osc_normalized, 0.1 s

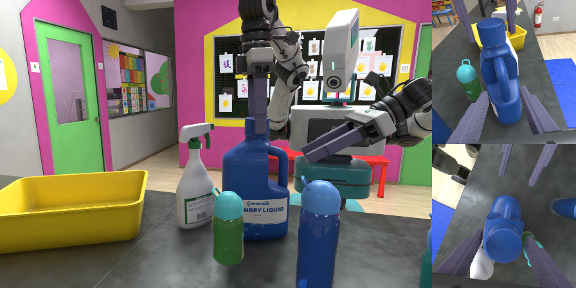R 527 -242 271, -1 4 -100, 96 29 0, 76. L 502 -119 206, 11 -85 -52, -99 -13 0, 55. Camera 1149 -171 358, -94 -26 -21, -26 96 -1

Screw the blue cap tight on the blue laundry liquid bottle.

[0.000, 0.000, 0.004, -0.018, -0.001, 0.120, -0.18, 0.000, 0.000, 0.000, 0.000, 0.000, 0.000, 0.14]
